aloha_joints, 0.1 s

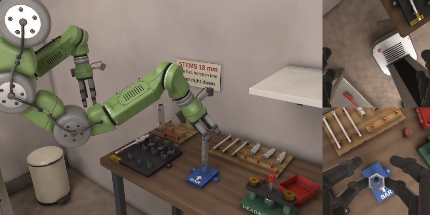R joints 23 -20 52 84 30 -100 122, 529 -393 170, 49 -23 -84, -42 -91 0, 40, tips 18 -28 147, 18 28 147, -18 17 146, -18 -17 146. L joints -13 -50 91 78 72 -155 142, 375 107 215, 3 -10 -99, -50 -86 7, 126, tips 18 74 147, 18 -74 147, -18 -74 147, -18 74 147. Torso joints 777. Base. Camera -153 -905 603, 63 68 -37, 73 -69 -4
[-0.222, -0.876, 1.586, 1.360, 1.257, -2.706, 2.471, 1.00, 0.018, 0.074, 0.147, 0.018, -0.074, 0.147, -0.018, -0.074, 0.147, -0.018, 0.074, 0.147, 0.402, -0.347, 0.904, 1.467, 0.521, -1.749, 2.134, 0.31, 0.018, -0.028, 0.147, 0.018, 0.028, 0.147, -0.018, 0.017, 0.146, -0.018, -0.017, 0.146, 0.777, 0.000, 0.000, 0.000]

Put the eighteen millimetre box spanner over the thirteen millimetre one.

[-0.221, -0.876, 1.585, 1.361, 1.257, -2.706, 2.471, 1.00, 0.018, 0.074, 0.147, 0.018, -0.074, 0.147, -0.018, -0.074, 0.147, -0.018, 0.074, 0.147, 0.399, -0.348, 0.836, 1.447, 0.468, -1.630, 2.087, 0.31, 0.018, -0.028, 0.147, 0.018, 0.028, 0.147, -0.018, 0.006, 0.142, -0.018, -0.006, 0.142, 0.777, 0.000, 0.000, 0.000]
